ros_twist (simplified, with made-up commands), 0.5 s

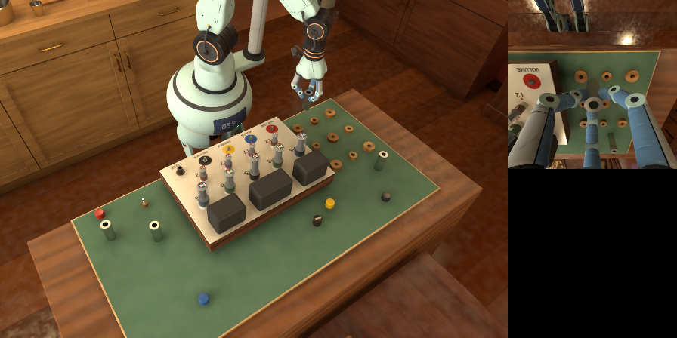R 272 167 151, 0 1 -100, 51 86 0, 19, tips 0 -16 145, 16 10 146, -16 9 146. Base. Camera 1014 -583 999, -52 38 -77, 57 82 3

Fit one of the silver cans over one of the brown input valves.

twist: {linear: {x: 0.077, y: -0.205, z: 0.071}, angular: {x: 0.00, y: 0.00, z: 0.00}}
gripper: {position: 0.016}
thumb: {thumb_x: 0.000, thumb_y: 0.000, thumb_z: 0.000}
index: {index_x: 0.000, index_y: 0.000, index_z: 0.000}
middle: {middle_x: 0.000, middle_y: 0.000, middle_z: 0.000}
cmd_vel: {linear: {x: 0.000, y: 0.000}, angular: {z: 0.000}}
